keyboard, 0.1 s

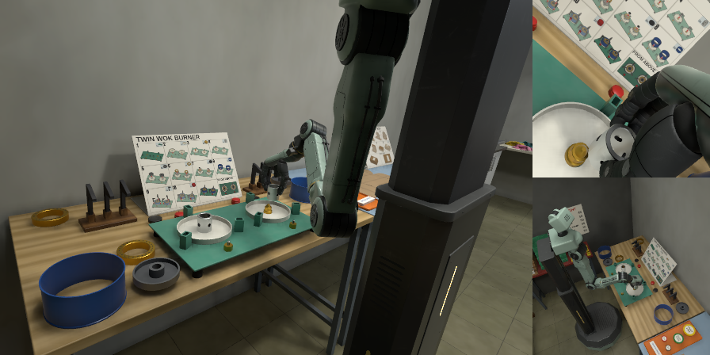R 67 371 1057, 1 100 1, -74 0 67, 37, tips 20 26 149, 31 83 150, 8 82 150, -13 52 68. Base. Camera 503, 3 30 95, 99 -10 0

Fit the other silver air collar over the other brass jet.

> a3 s4 q1 x15
